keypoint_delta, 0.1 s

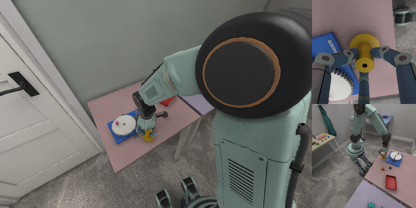R -42 562 329, -1 100 1, -21 1 -98, 24, tips 0 -18 146, 18 10 146, -18 10 146. Base. Head -23 47. Camera 616, 0 73 69, 100 0 0

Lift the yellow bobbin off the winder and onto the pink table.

R500500500497500486503499514t500505499i495497498m506496498 B500500500
